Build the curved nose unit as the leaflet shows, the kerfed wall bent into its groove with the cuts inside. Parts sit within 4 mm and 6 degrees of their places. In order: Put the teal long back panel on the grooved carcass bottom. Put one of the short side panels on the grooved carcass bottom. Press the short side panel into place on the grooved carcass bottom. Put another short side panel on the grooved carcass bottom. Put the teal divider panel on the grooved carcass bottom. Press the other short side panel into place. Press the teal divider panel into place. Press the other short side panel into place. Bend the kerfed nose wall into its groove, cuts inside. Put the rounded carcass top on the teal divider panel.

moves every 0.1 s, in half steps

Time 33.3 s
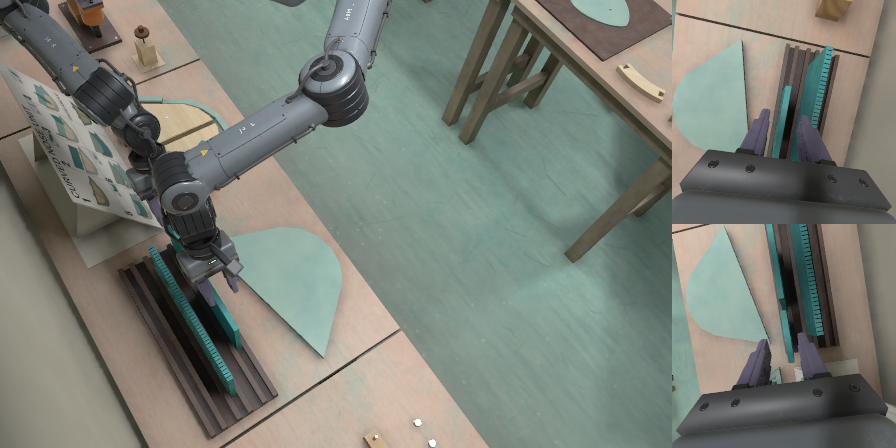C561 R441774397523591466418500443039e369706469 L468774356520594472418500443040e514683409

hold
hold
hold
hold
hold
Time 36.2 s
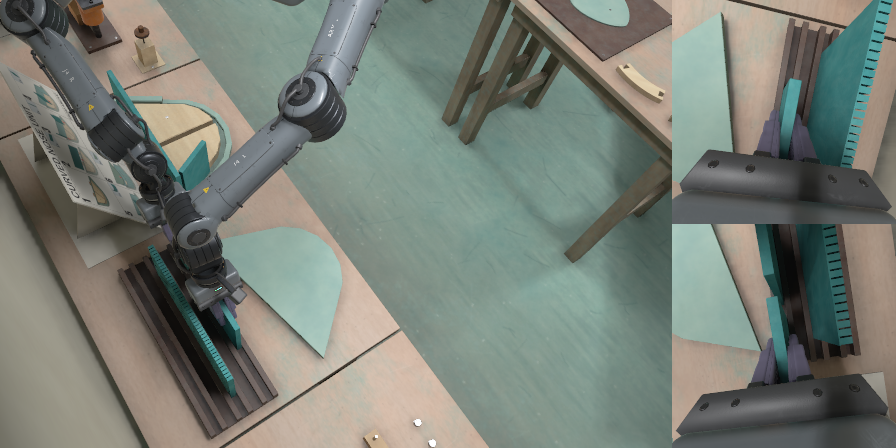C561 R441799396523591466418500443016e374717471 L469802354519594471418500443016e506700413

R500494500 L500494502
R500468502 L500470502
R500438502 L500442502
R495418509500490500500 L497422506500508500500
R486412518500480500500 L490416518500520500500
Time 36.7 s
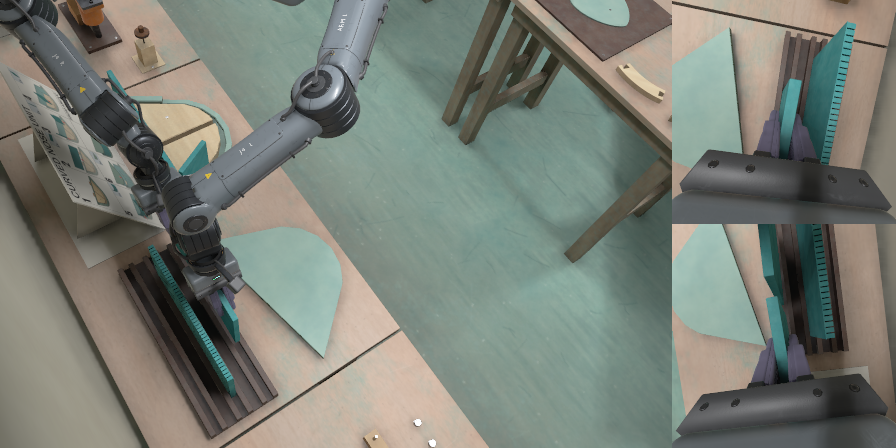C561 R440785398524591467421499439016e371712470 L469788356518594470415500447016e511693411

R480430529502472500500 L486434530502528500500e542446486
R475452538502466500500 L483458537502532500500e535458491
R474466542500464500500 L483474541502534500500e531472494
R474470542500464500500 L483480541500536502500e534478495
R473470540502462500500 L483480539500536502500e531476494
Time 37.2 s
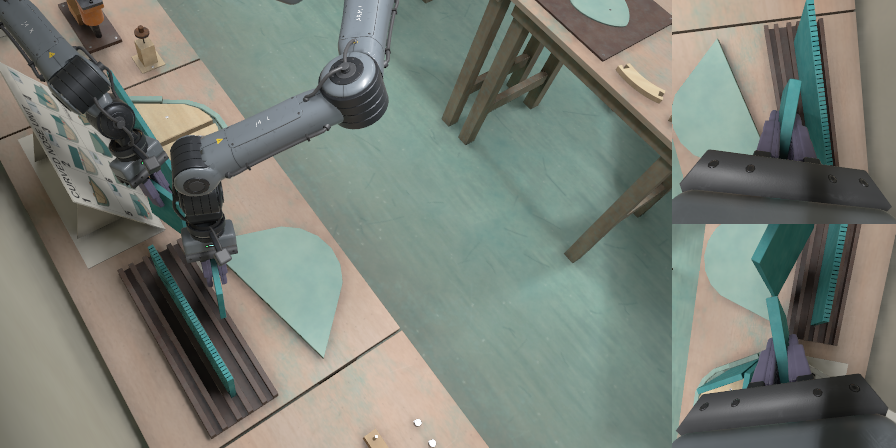C561 R433773408533591477444500417016e360703475 L464778366507594466403500477016e522682408

R473470540500462500500 L483480537502534500500
R473472540500464500500 L483480539502534500500
R473468540502464500500 L481478539500536500500
R475470540502464500500 L483480539500536500500
R473470540500464500500 L483482541500534500500
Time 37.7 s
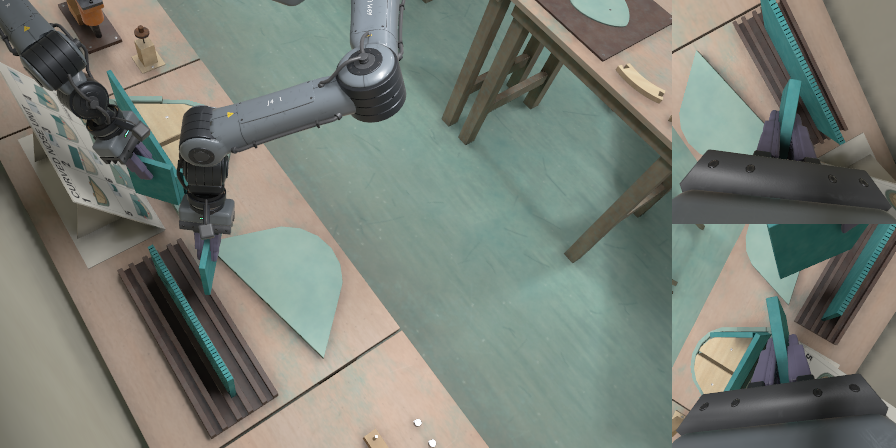C561 R426765420539591490476500403016e352697481 L460773377496594466401500511016e528677407

R471470540500462500500e478462517 L483480541500534500500
R473472540500464500500e480454515 L481480539502536500500
R475474538500466500500e483450510 L483480539502536500500
R478476533502470500500e489456508 L483480541500534502500
R486484518502484500500e494476503 L483480541500534502500
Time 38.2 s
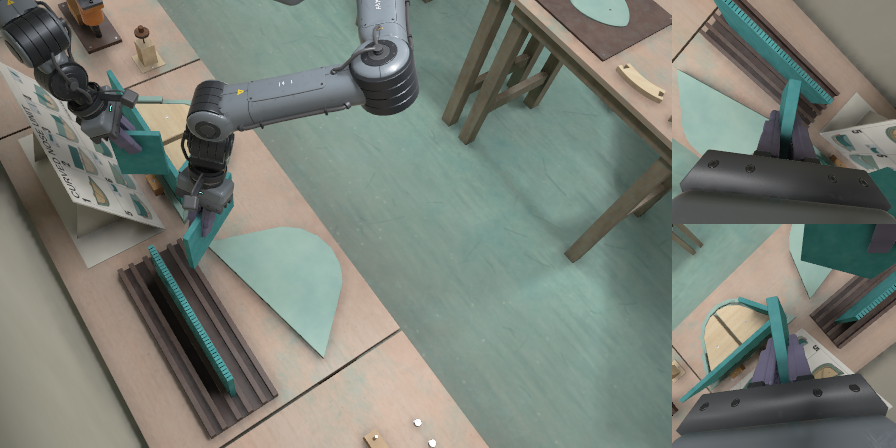C561 R420758430540591503507500400016e347685485 L455767389485594469410500543016e532673408

Re498490502 L483480541502536500500
L483480541502536500500
R500500500500500500500 L483478541500534500500
L483480541500534500500
L483480541500536500500
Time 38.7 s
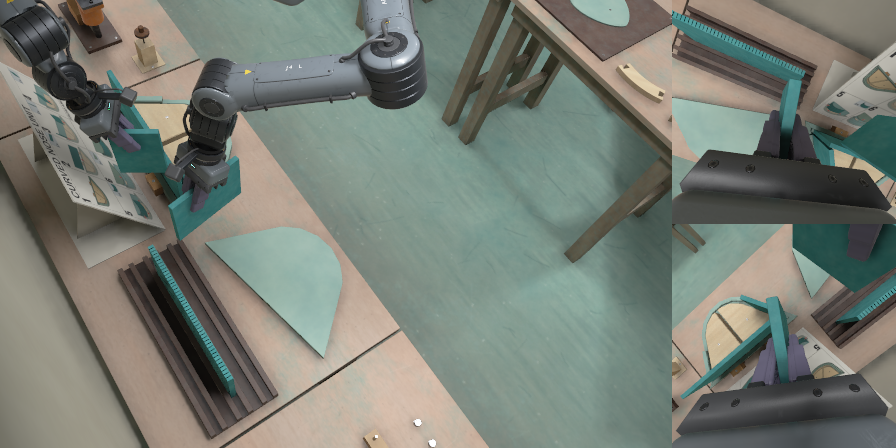C561 R419758430540591503507500400016e347684485 L450762400475594476430500571016e535669408

L485480540500534500500
L487484534502528500500e498486502
L491490521502518500500e498488502
Le502492502
hold
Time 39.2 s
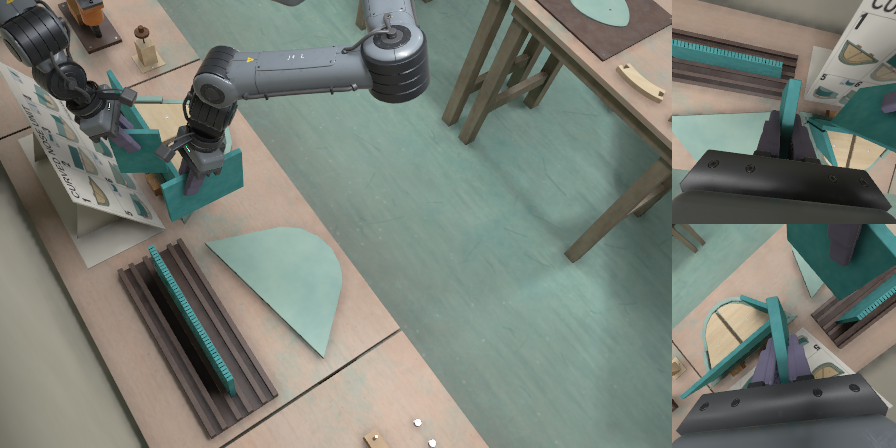C561 R420758430540591503507500400016e347684485 L448759406471594481444500583016e536666409

hold
R498498498500498500500 L500494500
R497498496498498498500 L500490500
L500490498
R500500500500500500500 L500496500500500498500
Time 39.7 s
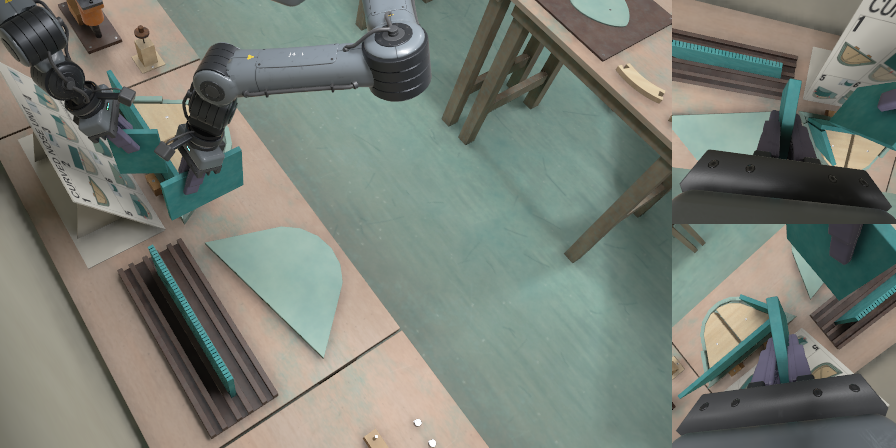C561 R419758430541591503508499400016e347684486 L448758406471594481443499582016e536665409

hold
hold
B499499500
B495497500
B486492500
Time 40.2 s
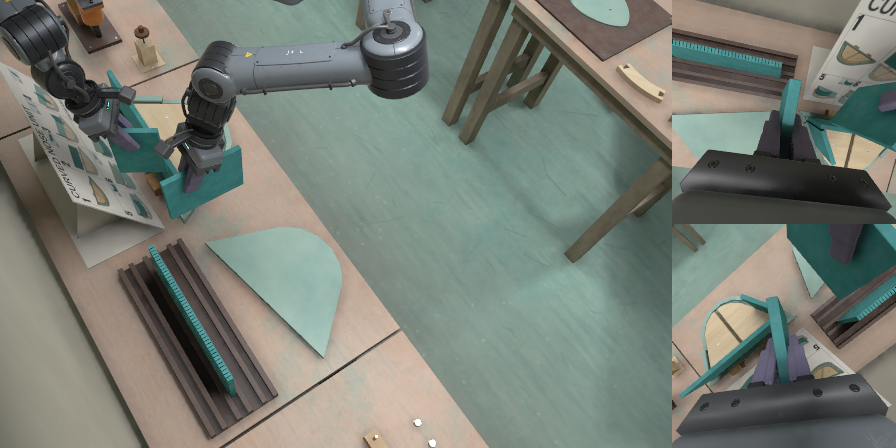C561 R419757431541591503508500400016e347684487 L448758407472594481443500582016e535665410

B476486500
B467480500
B460475500
B453471500
B448469500
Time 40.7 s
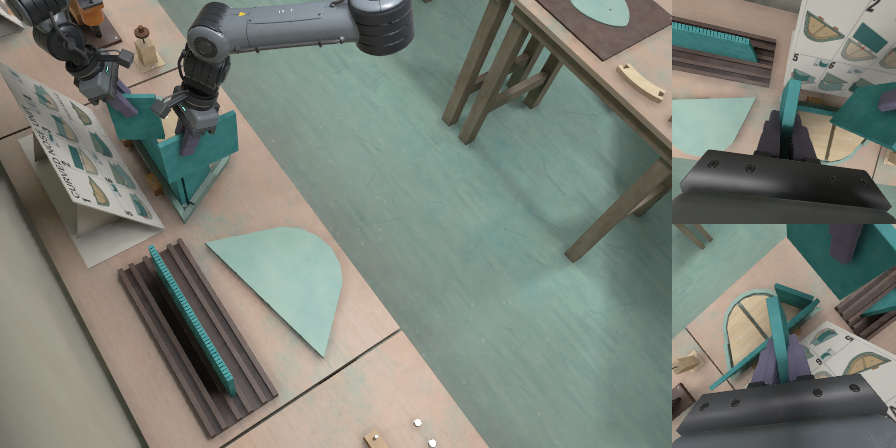C561 R414758456541591503508500400016e342684508 L443758432472594481443500582016e531665432

B446467500
B445467499
B446467499
B448469500
B453471500
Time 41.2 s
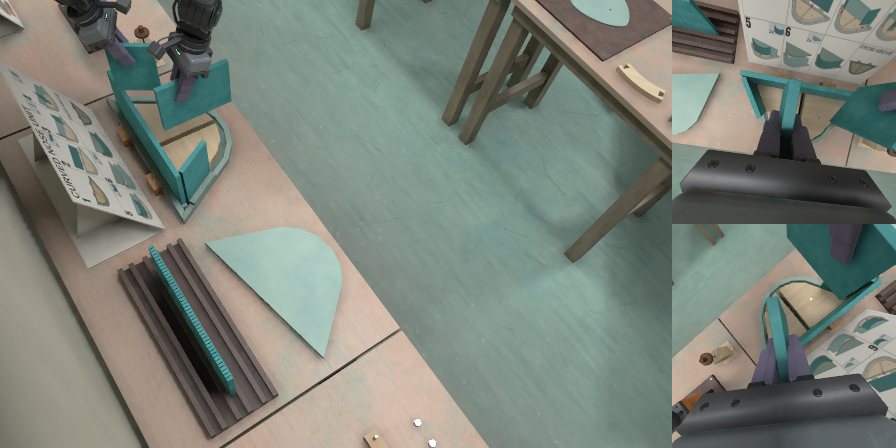C561 R408758490541591503508500400016e336684543 L436758467472594481443500582016e524665466

B459475500
L499498496 B466479500
B474484500
B484490500
B493496500
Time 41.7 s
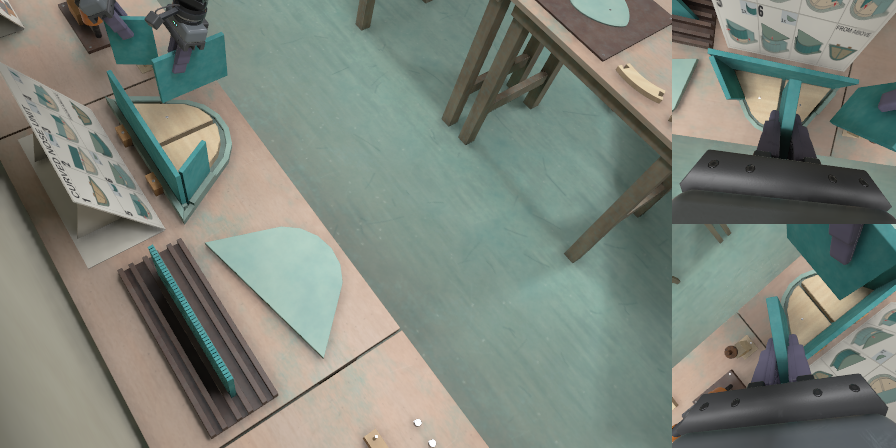C561 R404758508541591503508500400016e332684563 L433758484472594481443500582016e520665486

hold
hold
hold
hold
R498532500 L496512499
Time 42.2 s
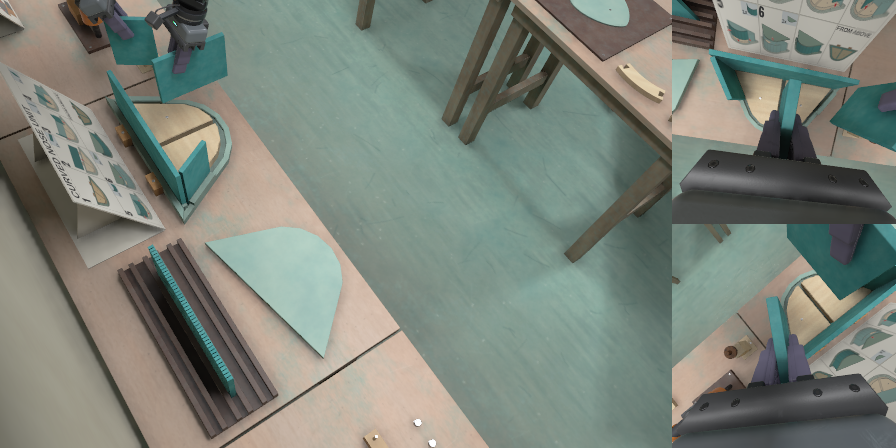C561 R404758507541591503508499400016e332684563 L433758483472594481443500582016e520665486

R496566499 L493528495
R496590501 L491542493
R496596499500502502500 L486548490
R496596499 L482558488
R496590499 L482566488
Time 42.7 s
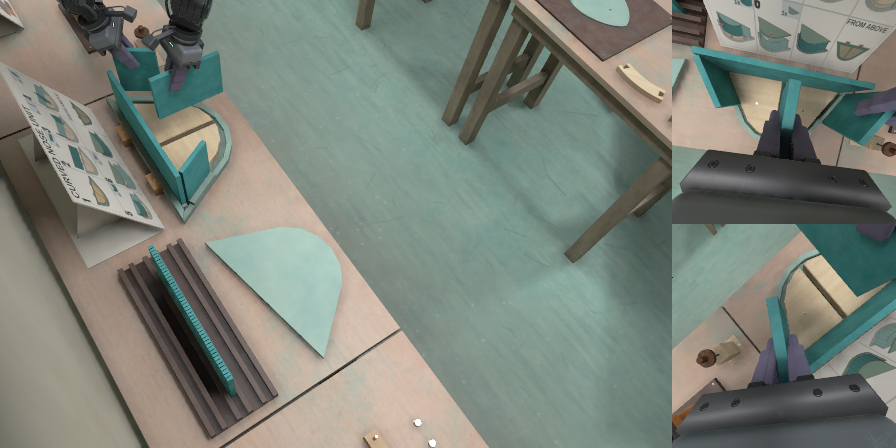C561 R403784507540592503507500400016e335696562 L429772481472594481444500583016e516673485

R494568499 L480572489
R496546499 L480572487
R496534499 L482566486e474536500
R496530501 L486556490
R494524499 L491544493
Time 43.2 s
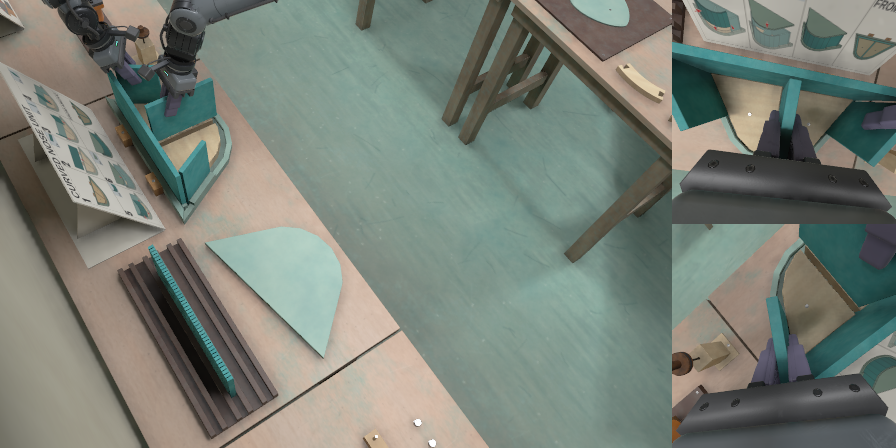C561 R402796507540592503507500400016e337702561 L425791478472594481443500582016e508685485

R494518499498500500516 L494536497
L498532498
L498530498
R500496498 L495524497
L495520497500500500516
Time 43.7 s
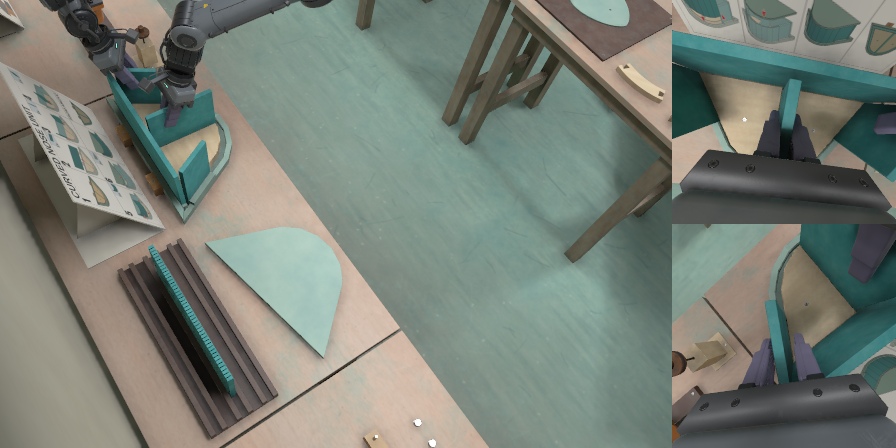C561 R402797506540592503507500400032e337703561 L424799477472594481444500583016e505691486

hold
hold
hold
hold
hold
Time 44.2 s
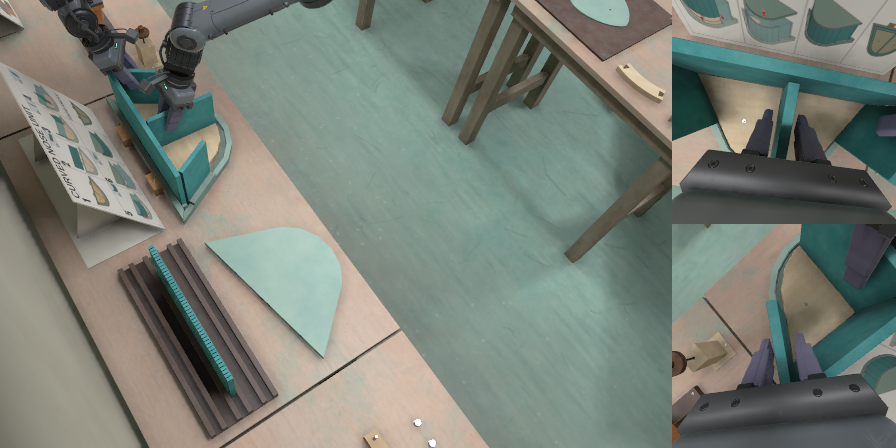C561 R401797506540592503507500400032e337703562 L423799477472594481444500583032e505692486

hold
hold
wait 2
R500500498
hold
L500500498
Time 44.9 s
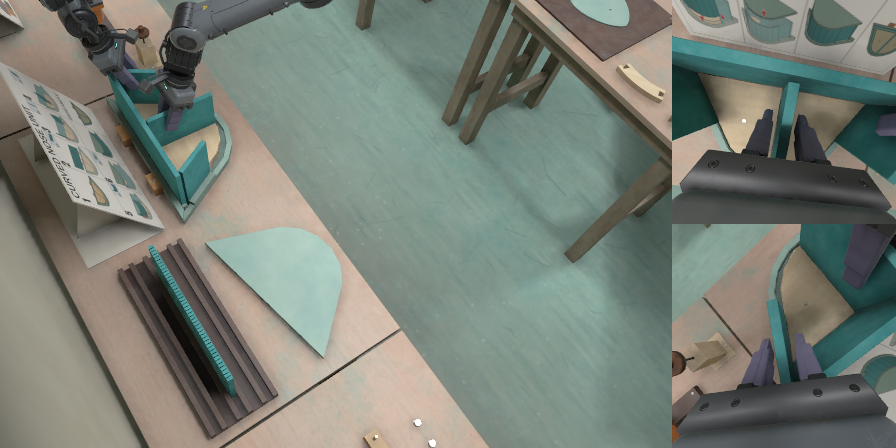C561 R401797506540592503507500400032e337703561 L423799477472594481444500583032e505692486

hold
hold
R500500500500500500468 L500500500500500500468
hold
hold
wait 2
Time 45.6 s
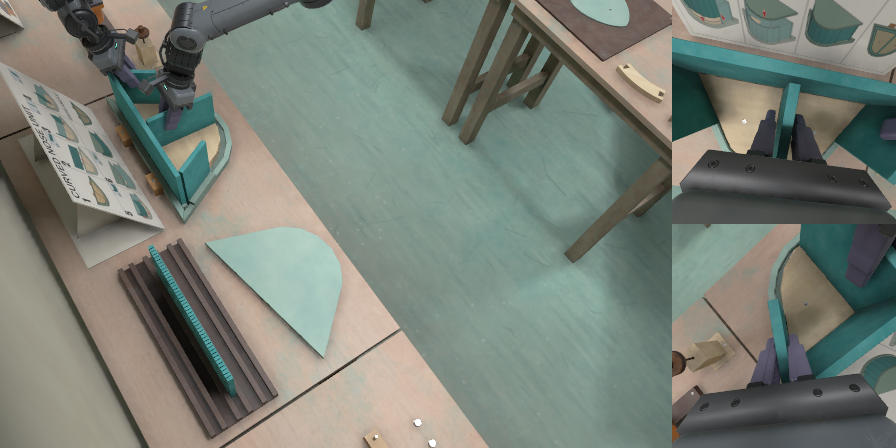C561 R401797506540592503507500400016e337703561 L423799476472594481444500583018e505692486

hold
hold
hold
R504472501 L500494502
R506450501502500502500 L502486502
R504468499 L502474500500500502500
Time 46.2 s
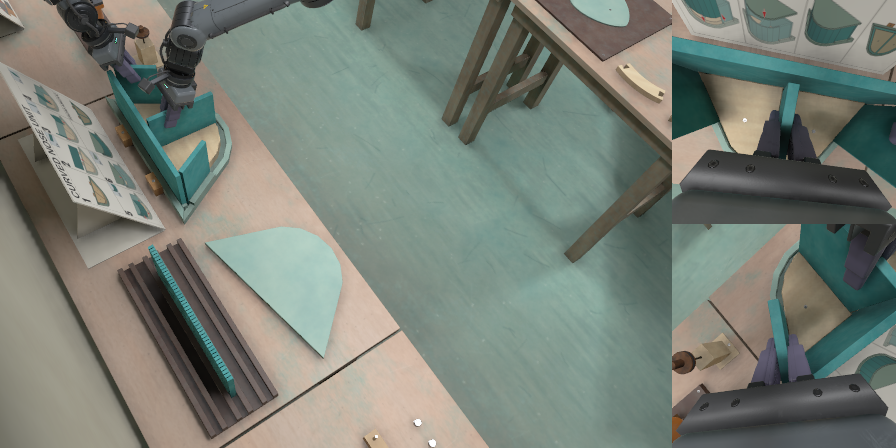C561 R402793506540592502507500400016e336701561 L424799477472594481444500583016e505691486

R502502500 L504468499
R500522502 L506466503
R496526501 L506470503
R492526501 L502494500
R494520501500500500516 L498520498
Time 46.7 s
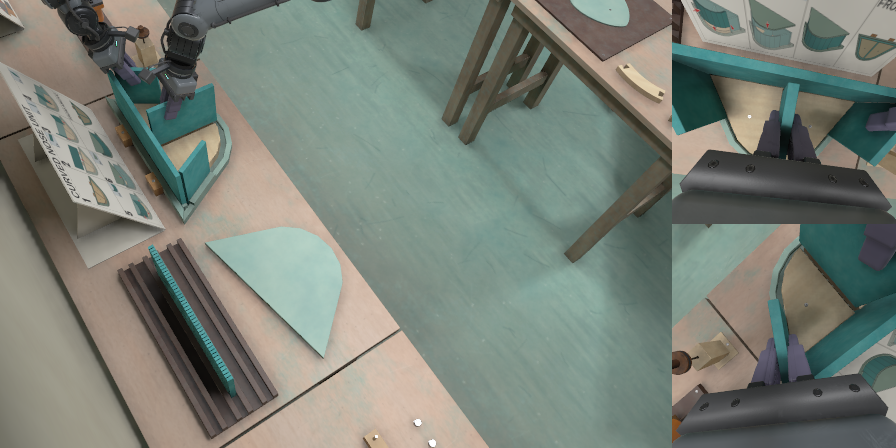C561 R402796506539592503507500400016e337703561 L425792477471594481444500583016e508687485

L496532501
R498500500 L496530499
L497526496
L495520497498500500516
L497510496
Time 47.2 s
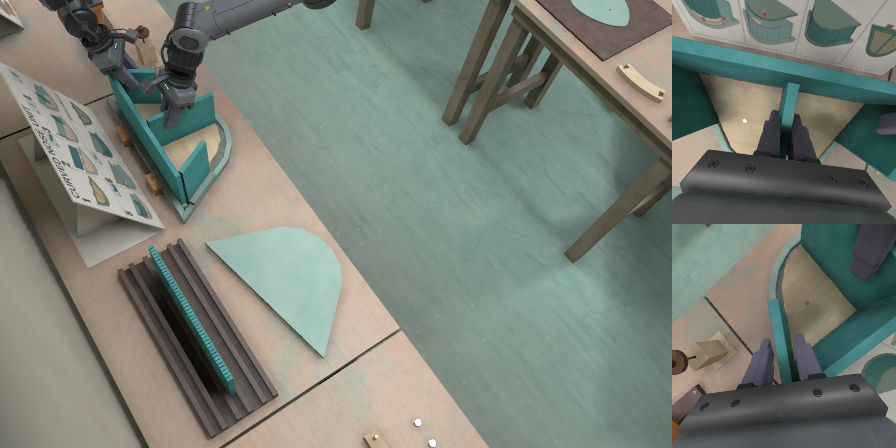C561 R401797506539592503507500400032e337703561 L424799476471594480444500583016e506692486

hold
L502500500
hold
hold
hold
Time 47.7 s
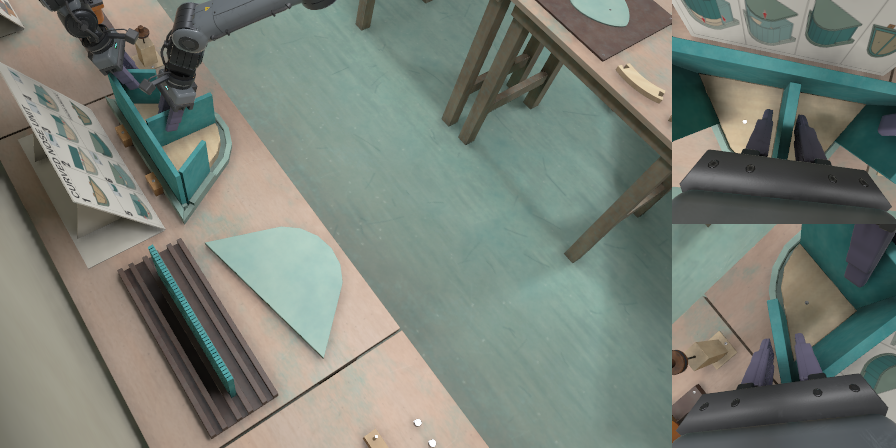C561 R401797506539592503507500400032e337703561 L424799476471594480444500583032e506692486

hold
hold
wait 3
R500500500500500500468
hold
hold
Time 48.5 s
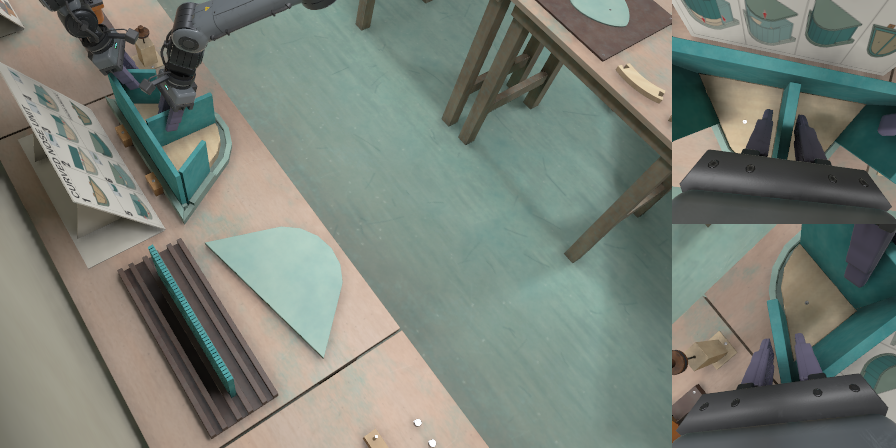C561 R401797506539592503507500400032e337703561 L424799476471594480444500583032e506692486

hold
hold
hold
hold
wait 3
R504472501
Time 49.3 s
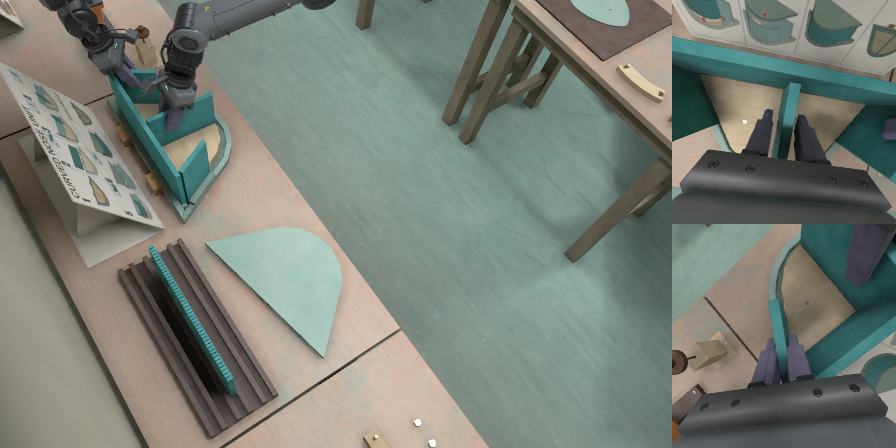C561 R401796506539592503507500400016e337703561 L424799476471594480444500583032e506692486

R508452501500498500500
hold
R502502500500500498500
R500522502
R496528501
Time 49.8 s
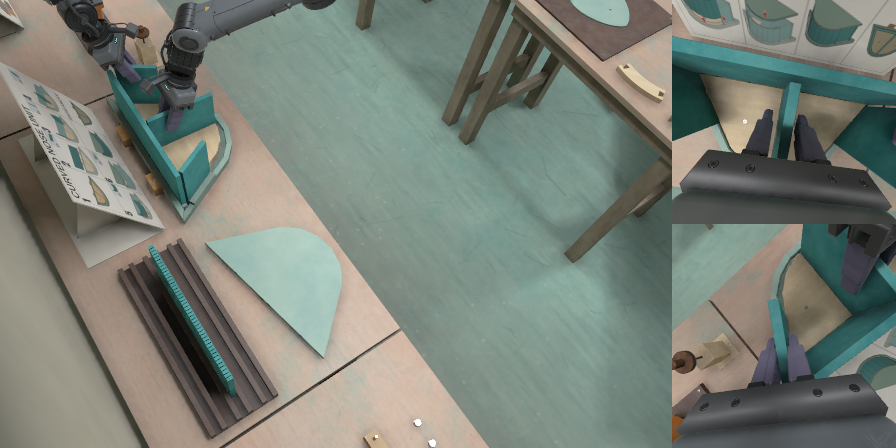C561 R402794507540592503508500400016e336702562 L424799476471594480444500583032e506692486

R494524501
R494520499500500500516
hold
R498500500
hold
